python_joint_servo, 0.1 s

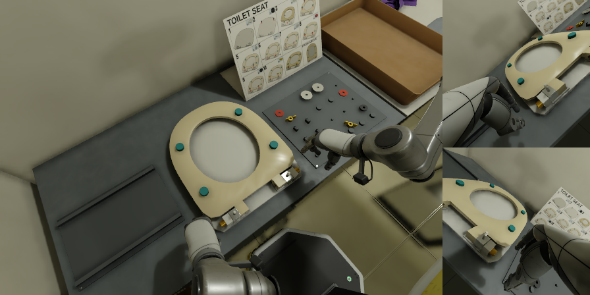R joints 45 55 -109 137 -10 -82 109, 379 -152 76, 0 0 -100, 99 14 0, 49, tips 12 11 137, 19 95 139, 5 58 116, -11 44 71. L joints -17 33 -31 138 -2 -73 33, 378 243 76, 1 0 -100, -99 14 -1, 5, tips 16 -35 135, 17 -65 135, 7 -47 81, -11 -43 71. Torso joints 844. Base. Camera 295 226 711, 40 -22 -89, -56 -83 -4
right.servo_j([0.792, 0.952, -1.908, 2.395, -0.178, -1.429, 1.900])
right.gripper.move(0.049)
right.move_thumb(0.012, 0.011, 0.137)
right.move_index(0.019, 0.095, 0.139)
right.move_middle(0.005, 0.058, 0.116)
right.move_ring(-0.011, 0.044, 0.071)
left.servo_j([-0.299, 0.568, -0.539, 2.406, -0.032, -1.269, 0.578])
left.gripper.move(0.005)
left.move_thumb(0.016, -0.035, 0.135)
left.move_index(0.017, -0.065, 0.135)
left.move_middle(0.007, -0.047, 0.081)
left.move_ring(-0.011, -0.043, 0.071)
torso.move(0.844)
base.move(0.000, 0.000, 0.000)

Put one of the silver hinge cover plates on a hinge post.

right.gripper.move(0.102)
right.move_thumb(0.009, -0.009, 0.134)
right.move_index(0.025, 0.113, 0.135)
right.move_middle(0.007, 0.108, 0.135)
right.move_ring(-0.011, 0.044, 0.070)
left.move_index(0.017, -0.066, 0.135)
left.move_ring(-0.011, -0.043, 0.072)
